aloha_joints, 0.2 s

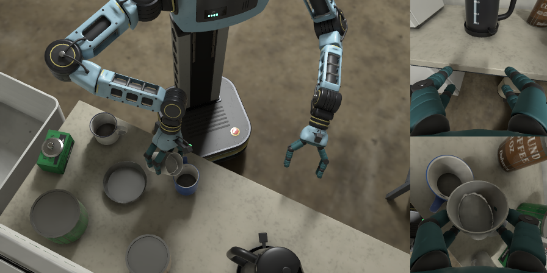R joints 83 71 -98 128 -130 85 -51, 452 -313 126, 38 -30 -87, 31 -85 43, 54, tips 19 -36 131, 19 34 131, -19 34 131, -19 -37 131. L joints 19 30 -31 99 -137 43 -99, 589 101 79, 66 -51 -55, -61 -79 0, 88, tips 19 52 131, 19 -52 131, -19 -52 131, -19 52 131. Torso joints 808. Camera 878 -375 1354, -35 16 -92, 33 94 4
[0.340, 0.526, -0.546, 1.723, -2.384, 0.747, -1.723, 0.79, 0.019, 0.052, 0.131, 0.019, -0.052, 0.131, -0.019, -0.052, 0.131, -0.019, 0.052, 0.131, 1.448, 1.231, -1.710, 2.235, -2.269, 1.481, -0.892, 0.48, 0.019, -0.036, 0.131, 0.019, 0.034, 0.131, -0.019, 0.034, 0.131, -0.019, -0.037, 0.131, 0.808]

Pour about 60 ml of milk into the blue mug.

[0.340, 0.526, -0.545, 1.723, -2.383, 0.747, -1.723, 0.79, 0.019, 0.052, 0.131, 0.019, -0.053, 0.131, -0.019, -0.052, 0.131, -0.019, 0.052, 0.131, 1.452, 1.212, -1.709, 2.225, -2.258, 1.509, -0.893, 0.35, 0.019, -0.026, 0.130, 0.019, 0.020, 0.129, -0.019, 0.020, 0.129, -0.019, -0.022, 0.129, 0.808]
